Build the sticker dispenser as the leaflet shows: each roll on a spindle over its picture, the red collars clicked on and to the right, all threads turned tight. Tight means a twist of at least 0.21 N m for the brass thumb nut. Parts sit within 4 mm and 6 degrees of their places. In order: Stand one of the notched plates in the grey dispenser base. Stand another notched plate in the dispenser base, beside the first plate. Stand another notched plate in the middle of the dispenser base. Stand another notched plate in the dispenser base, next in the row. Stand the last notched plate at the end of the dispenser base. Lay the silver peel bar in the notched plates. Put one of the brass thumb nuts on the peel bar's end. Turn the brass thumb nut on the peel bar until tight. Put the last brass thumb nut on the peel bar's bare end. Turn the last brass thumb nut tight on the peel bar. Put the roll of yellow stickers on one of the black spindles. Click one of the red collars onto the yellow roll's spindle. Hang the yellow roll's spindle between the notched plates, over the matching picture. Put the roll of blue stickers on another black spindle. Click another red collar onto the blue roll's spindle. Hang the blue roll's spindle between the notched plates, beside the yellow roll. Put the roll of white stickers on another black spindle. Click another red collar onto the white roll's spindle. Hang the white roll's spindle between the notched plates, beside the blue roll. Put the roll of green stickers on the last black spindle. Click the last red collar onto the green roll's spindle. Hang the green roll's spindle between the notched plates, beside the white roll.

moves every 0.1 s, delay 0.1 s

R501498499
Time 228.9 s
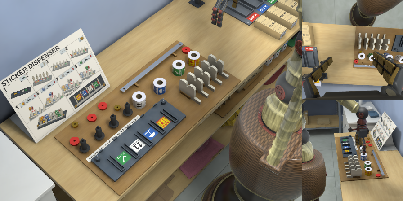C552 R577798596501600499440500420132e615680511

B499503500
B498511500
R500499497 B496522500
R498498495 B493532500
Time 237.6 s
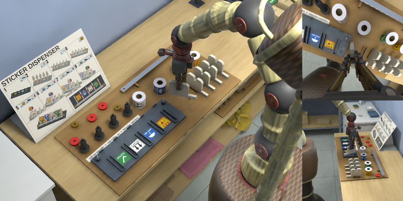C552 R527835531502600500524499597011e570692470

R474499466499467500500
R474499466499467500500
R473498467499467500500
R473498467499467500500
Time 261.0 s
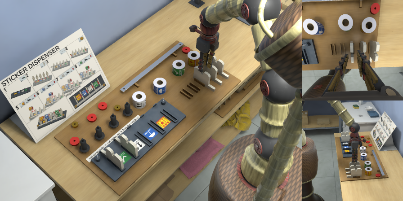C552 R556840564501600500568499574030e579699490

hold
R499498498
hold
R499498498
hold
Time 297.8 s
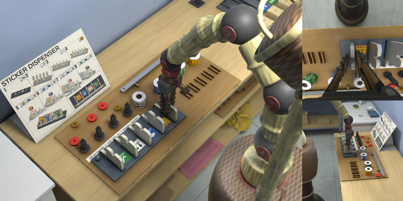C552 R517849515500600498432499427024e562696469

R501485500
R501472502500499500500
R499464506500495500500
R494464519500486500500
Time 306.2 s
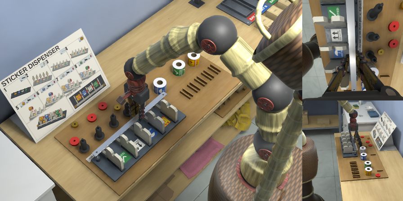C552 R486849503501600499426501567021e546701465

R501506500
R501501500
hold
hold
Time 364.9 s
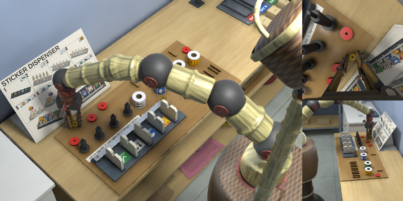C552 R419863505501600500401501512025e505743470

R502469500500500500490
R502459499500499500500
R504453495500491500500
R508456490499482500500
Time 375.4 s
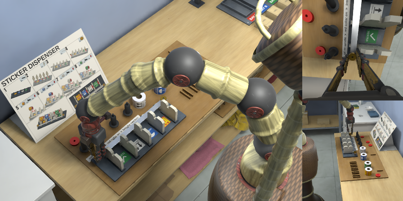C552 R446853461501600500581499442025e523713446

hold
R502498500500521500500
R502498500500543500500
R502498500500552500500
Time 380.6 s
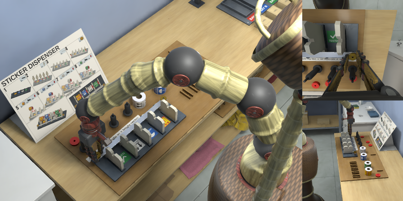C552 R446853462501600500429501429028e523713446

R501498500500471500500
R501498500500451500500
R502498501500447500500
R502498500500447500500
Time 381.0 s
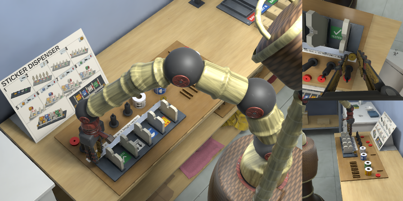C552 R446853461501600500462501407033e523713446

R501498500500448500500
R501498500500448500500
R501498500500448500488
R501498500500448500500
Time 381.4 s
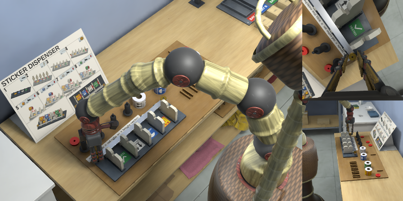C552 R446853461501600500538500407033e523713446

R501498500500451501500
R502498500500469501500
R502498501500489500500
hold
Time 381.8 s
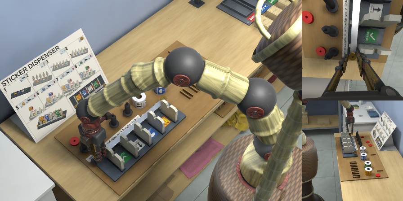C552 R446853461500600500581500441028e523712446

R501499500
hold
R501499500500500500495
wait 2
R501499500500521501500
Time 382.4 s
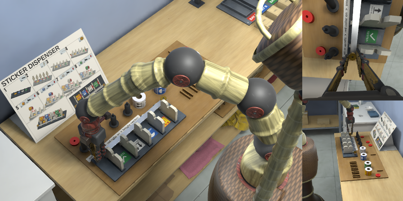C552 R446853461501600500581499442025e523713446

R501499500500543500500
R501499500500552500500
R502499500500552500500
R502499500499552501500
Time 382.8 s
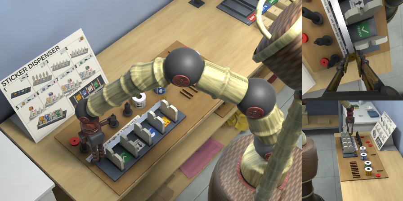C552 R446853461501600500544500410025e523713446

R502499500500550501500
R502499500500538500500
R502499499500525500500
R502499499500519500500
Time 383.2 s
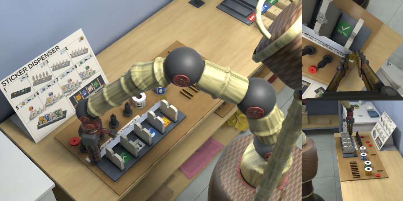C552 R446853462501600500477500403025e523713446

R502499499499518500500
R502499499499517500500
R502499499500519500510
R502499499500531500508
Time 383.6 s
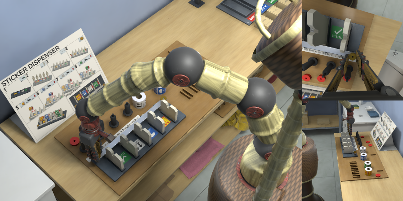C552 R446853462501600500452500412025e523713446

R502499499499537500500
R501499499499508500500
R501498499500471500500
R501497500500452501500
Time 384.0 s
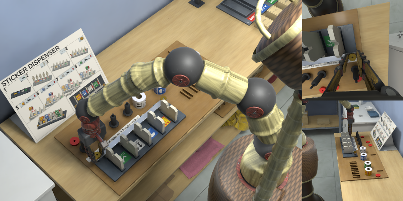C552 R446853461501600500426501432033e523713446

R502497501500448501500
R502498501500448500500
R501498501500448500500
R501499500500448500500
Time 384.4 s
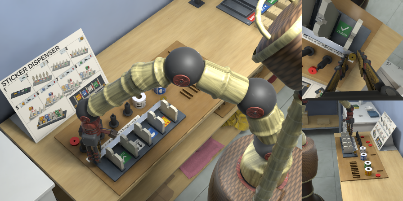C552 R447853461501600500490500400033e523713446

R501498500500447500488
R502498500500447500500
R501498500500455501500
R501498500500491501500
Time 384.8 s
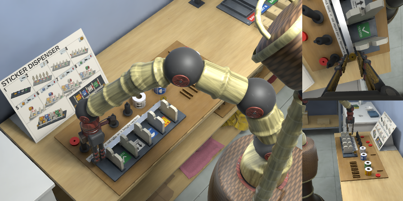C552 R446853461501600500563499422033e523713446

R501498500500529500500
R501498500500548500500
R502498500500552500500
R502498500500553500495
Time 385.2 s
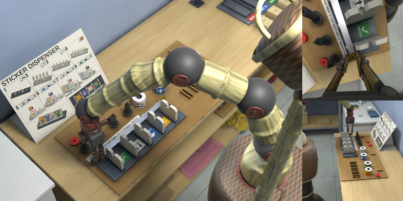C552 R446853461501600500545499410025e523713446

R502498500500553500500
R502498500500552500500
R502498500500550500510
R502498499500538500508
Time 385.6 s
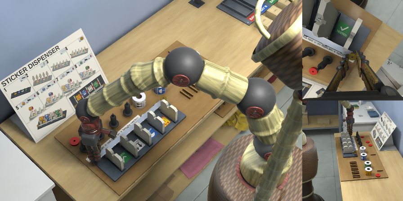C552 R446853462501600500469500405025e523713446

R502498499500525500500
R502498499500519500500
R501498500500517500500
R501498501500517500500
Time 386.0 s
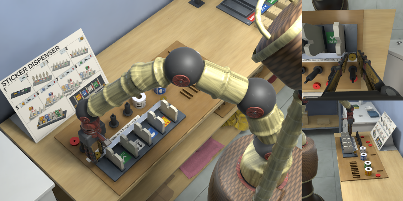C552 R447853461501600500431501427036e523713446

R501498501499512500500
R501498500500489500500
R502498500500463501500
R502498500500450501500
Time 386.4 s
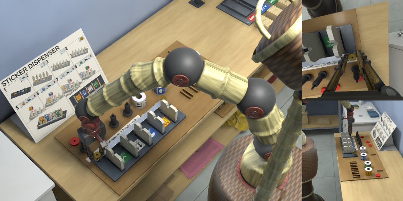C552 R446853461501600500425501434033e523713446

R502498500500448500500
R501498500500448500500
R501499500500448500500
R501498501500448500500
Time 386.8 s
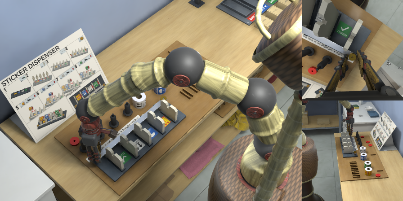C552 R446853461501600500490500400033e523713446

R501498500500447500488
R501498500500448501500
R502498500500455501500
R502498500500490500500
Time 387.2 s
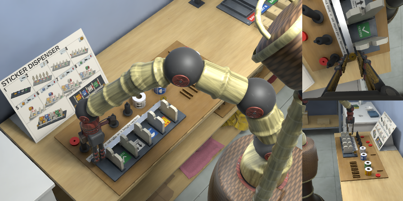C552 R446853461501600500562499422033e523713446

R501498500500529500500
R501498500500549500500
R502498500500552500500
R502498500500552500500
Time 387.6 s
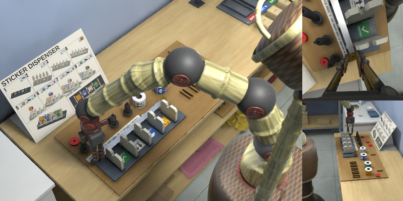C552 R446853462501600500544499410026e523713446

R502498499500550500494
R502498499500538500500
R502498499499525500500
R502498499499519500500
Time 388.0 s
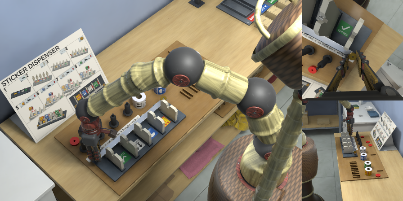C552 R446853462501600500477501403026e523713446

R502498499500518500500
R502498499500517500500
R502498499499519500510
R501498499499531500507
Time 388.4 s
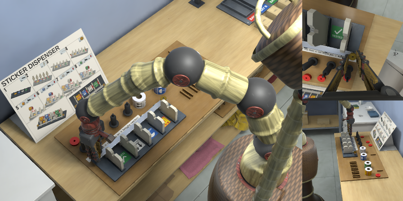C552 R446853462501600500452501412025e523713446

R501498499499540500500
R501498498500523500500
R501498498500498500500
R501498500500485500500
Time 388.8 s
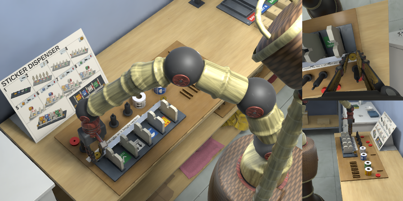C552 R446853461501600500421501439030e523713446

R501498501499482501500
R502498501500482501500
R502498501500480500500
R501498500500469500500
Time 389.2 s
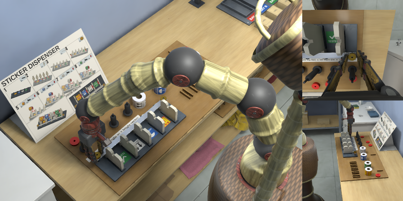C552 R446853461501600500437500422033e523713446

R501498500500456500500
R501498500500449500500
R502498500500448500500
R502498500500448501500
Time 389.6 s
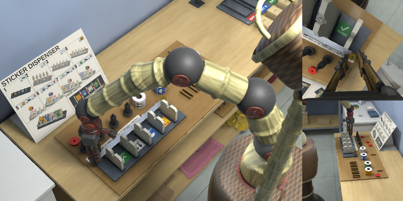C552 R446853461501600500490500400033e523713446

R502498500500448501488
R501498500500448500500
R501499500500451500500
R501499500500469500500
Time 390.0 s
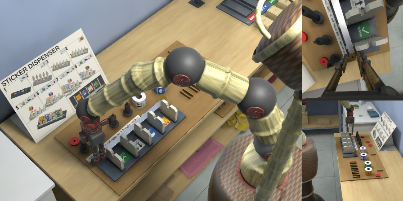C552 R447853461501600500562499422033e523713446

R501498501500488501500
hold
hold
hold
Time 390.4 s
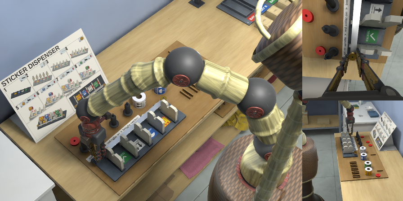C552 R446853461500600499581499442025e523713447

hold
R501497500501522500500
R501497500500543500500
R502497500500552500500
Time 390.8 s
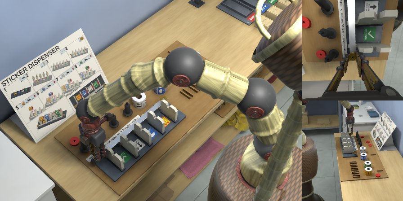C552 R446853461501600500567500426025e523713446

R502497500500552500500
R502497500500552500500
R502497500500552500500
R502497500499552500500
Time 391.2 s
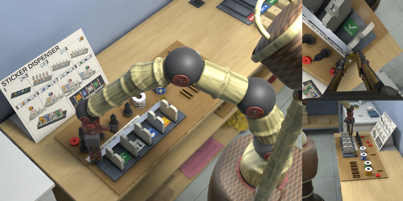C552 R446853462501600500498500400025e523713446

R502497499499552500510
R502497499499552500508
R502497499500546500500
R501497499500510500500
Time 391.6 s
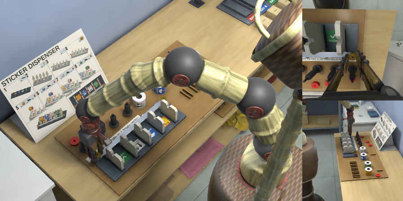C552 R446853462501600500430501429028e523713446

R501499500500471500500
R501499501499451500500
R501499501500448500500
R501498500500448500500
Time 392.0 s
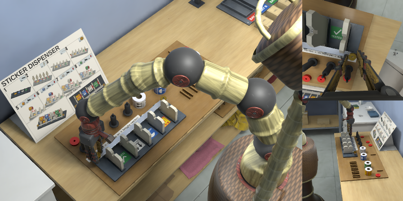C552 R446853461501600500463500407033e523713446

R502498499500448500500
R502498500500448501500
R502498500500448501488
R501498500500447500500
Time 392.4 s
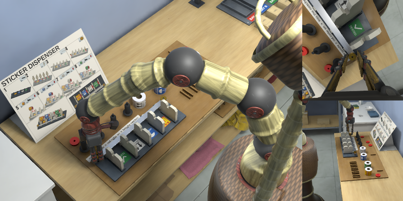C552 R446853461501600500537500407033e523713446

R501498500500454500500
R501498501500490500500
R502498501500529500500
R502498500500549500500
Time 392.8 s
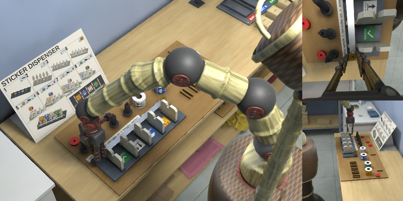C552 R446853461501600500567499426027e523713446

R502498500500553500500
R502498499500553500500
R502498499500552500495
R502498499500552500500
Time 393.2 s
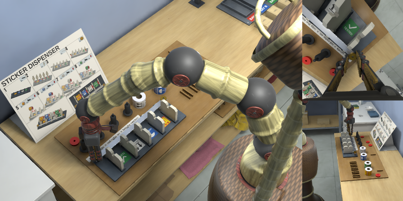C552 R446853462501600500497500400025e523713446

R502498499500552500510
R501498499500552500508
R501498499499545500500
R501498499499510500500
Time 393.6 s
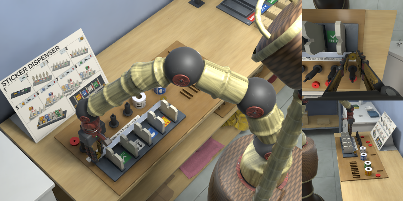C552 R446853462501600500430501429025e523713446

R501498499500471500500
R501498500500451500500
R501498500500448500500
R502498501500448501500
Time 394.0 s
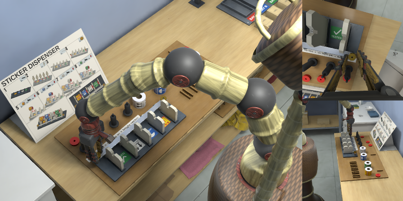C552 R446853461501600500463500407033e523713446

R502498500500448501500
R502498500500448500500
R501498500500448500488
R501499500500448500500
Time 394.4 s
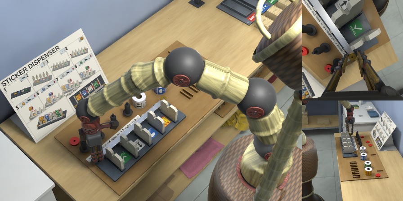C552 R447853461501600500537499407033e523713446

R501498501500455501500
R501498500500490501500
R501498500500529500500
R502498500500548500500
